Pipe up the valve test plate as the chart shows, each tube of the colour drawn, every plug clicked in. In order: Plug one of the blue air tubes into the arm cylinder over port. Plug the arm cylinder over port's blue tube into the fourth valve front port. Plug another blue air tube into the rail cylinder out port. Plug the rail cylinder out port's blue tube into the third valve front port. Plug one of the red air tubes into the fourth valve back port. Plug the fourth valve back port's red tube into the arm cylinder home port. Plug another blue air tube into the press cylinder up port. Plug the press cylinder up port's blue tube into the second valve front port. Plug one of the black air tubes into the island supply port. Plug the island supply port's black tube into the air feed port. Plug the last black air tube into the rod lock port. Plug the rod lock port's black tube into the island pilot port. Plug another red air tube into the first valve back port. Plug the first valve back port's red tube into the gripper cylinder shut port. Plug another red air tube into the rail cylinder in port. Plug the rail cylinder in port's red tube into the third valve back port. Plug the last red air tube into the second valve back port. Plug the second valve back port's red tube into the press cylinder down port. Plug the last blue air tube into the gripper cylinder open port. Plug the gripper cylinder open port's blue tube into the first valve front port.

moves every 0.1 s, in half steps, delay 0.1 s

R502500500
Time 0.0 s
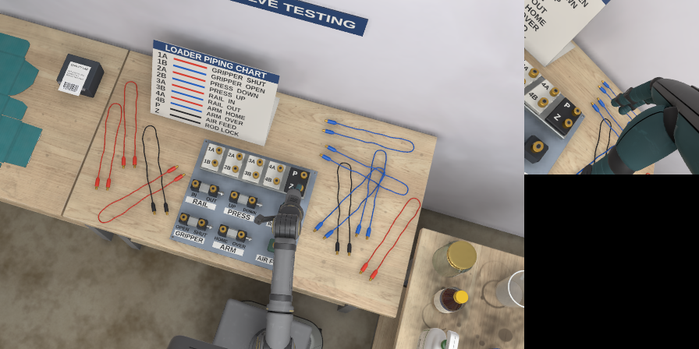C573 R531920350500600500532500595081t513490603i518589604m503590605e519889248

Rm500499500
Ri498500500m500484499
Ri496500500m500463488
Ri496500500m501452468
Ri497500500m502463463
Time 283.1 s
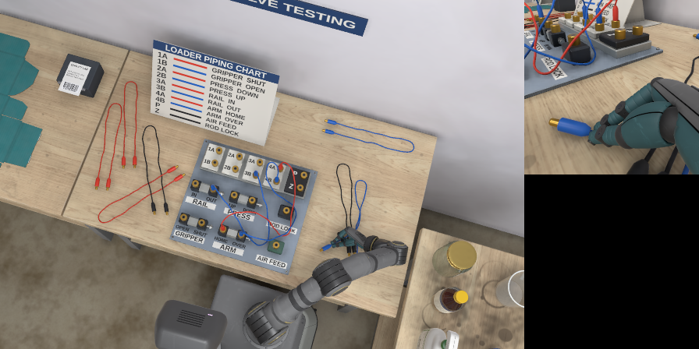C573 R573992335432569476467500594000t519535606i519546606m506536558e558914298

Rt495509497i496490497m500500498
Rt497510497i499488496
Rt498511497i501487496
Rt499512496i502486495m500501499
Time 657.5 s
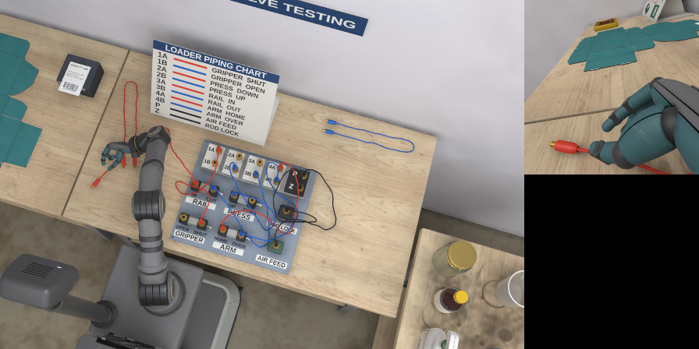C573 R382983400449555434421500562007t513526605i513553605m505537563e430918349

hold
hold
R496504493
R487510487500498500500
R478518478
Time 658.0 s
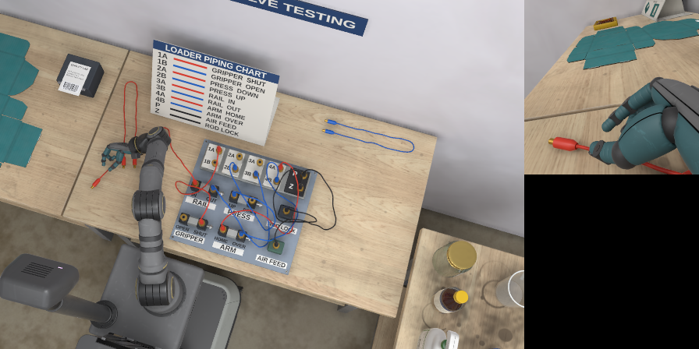C573 R382984399449555434421500562007t513526605i513553605m505537563e430918349

R475524474
R476530472502498500500
R477532474502498500500
R484530480
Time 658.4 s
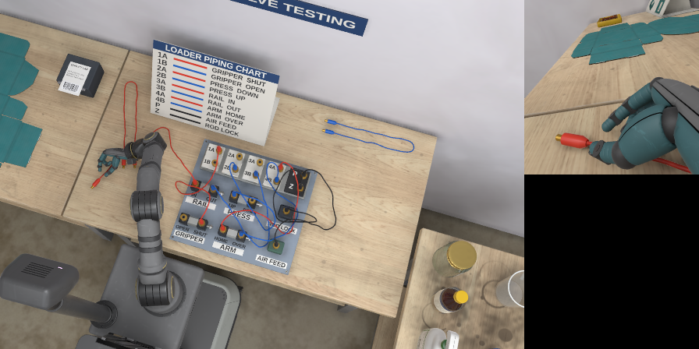C573 R378988395449555434421500561007t513526605i513553605m505537563e429918349

R491524487
hold
R499506498
hold
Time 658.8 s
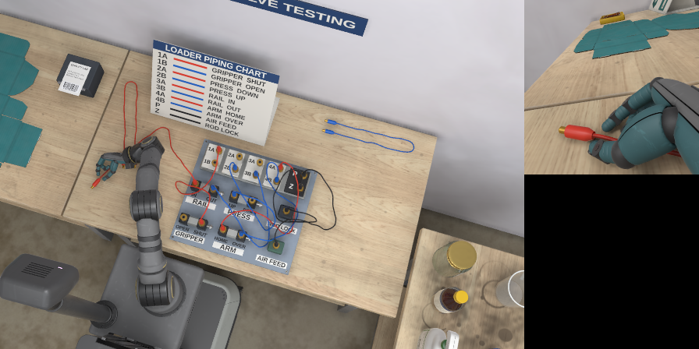C573 R376991393450556434420500560007t514526605i513553605m505537563e428918349

Ri500499500
Rt498500500
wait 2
R499504496t497501500
Rt498505500i500496501
Ri500496500
Rt498506500i500495500
Rt499506499i501493499
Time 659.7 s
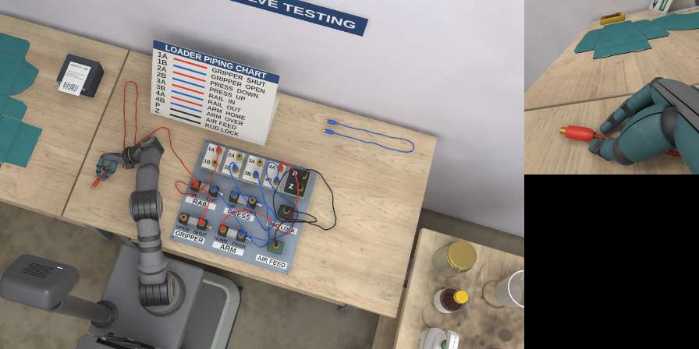C573 R375991393450556434420499560002t514529605i513550606m505537563e428918349

Rt498506500
Rt498506499i500494499
Rt498506500i500494499
Rt498507499
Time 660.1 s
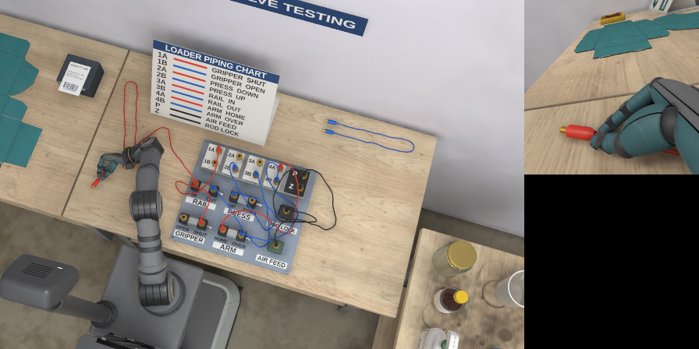C573 R375991393450556434420500560000t514533605i514547606m505537563e428918349

Rt498506499i500497499
Rt499509497i502491497m500500499
Rt499511497i502490497m500500497
hold
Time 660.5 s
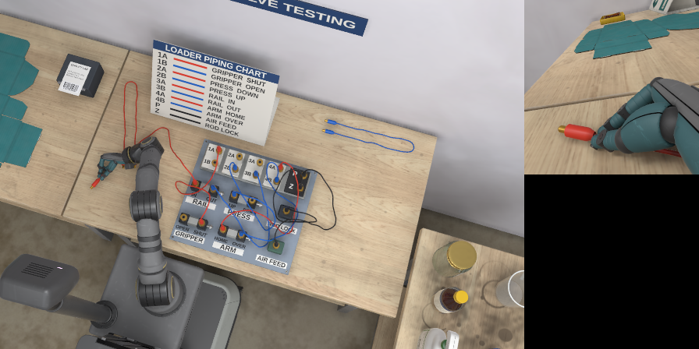C573 R375991393450556434420500560000t515533606i514545606m505537562e428918349

Rm500500497
Rm500500497
hold
Rt498512496i501488496m500500497
hold
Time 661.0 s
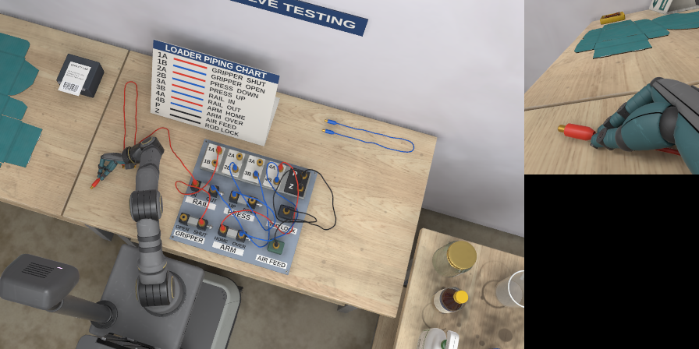C573 R376991393450556434420500560000t515534606i514546606m505537558e428918349

Rm500500498
hold
R500498500
R500494500
R500492500
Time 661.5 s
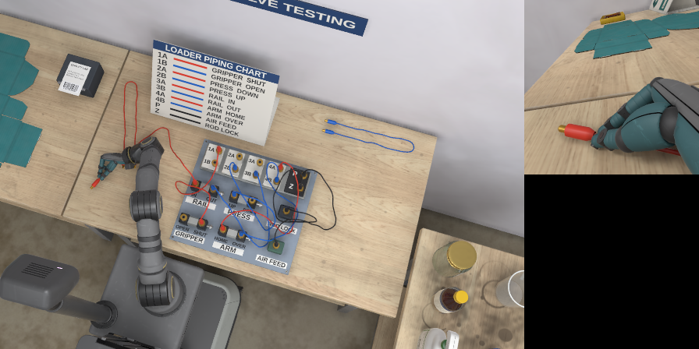C573 R375991393450556434420500560000t514534606i514546606m505537555e428918349

hold
Rt499510497i502490497
Rm500500501
hold
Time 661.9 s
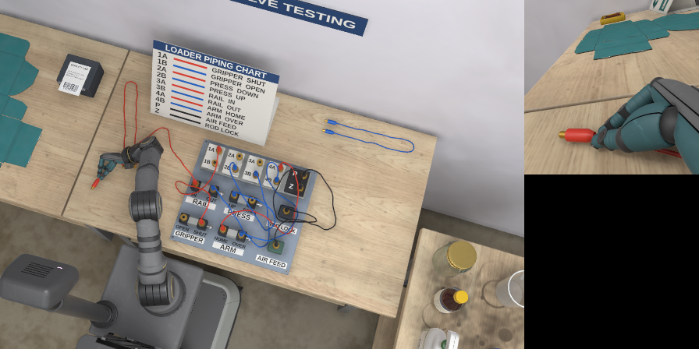C573 R375990393450556434420500560000t514534606i514546606m505537555e428918349

hold
Rm500500501
hold
R502496499
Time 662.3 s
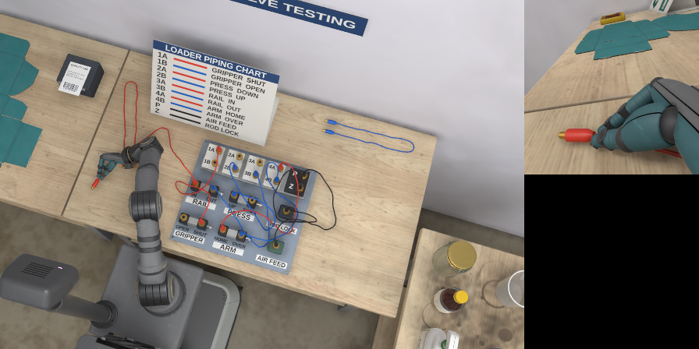C573 R375990393450556434420500560000t515534606i514546606m505537556e428918349

R502476499
R502450500e494476482
R502416500
R502388500
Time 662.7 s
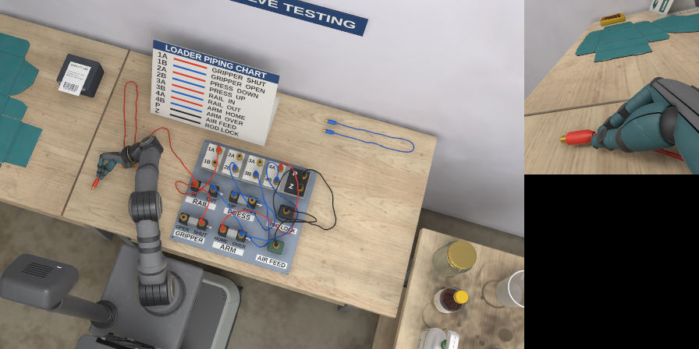C573 R375988393450556434420500560000t515534606i514546606m505537557e428916348

R508366500502500499500
R518352500507502496500
R545356502513506489500
R573368503521510482500
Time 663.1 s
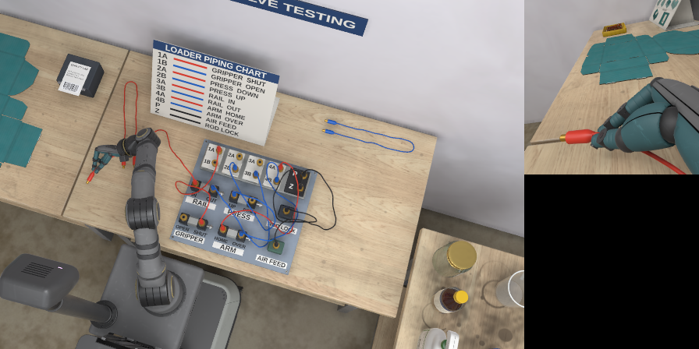C573 R376971393450557434420500560000t515534606i514546606m505537557e428908340

R608398505526514477500t499511497
R632426507528514476500i501489496
R648456509528514476500t499512496m500500499
R656476511526512477500i502488496
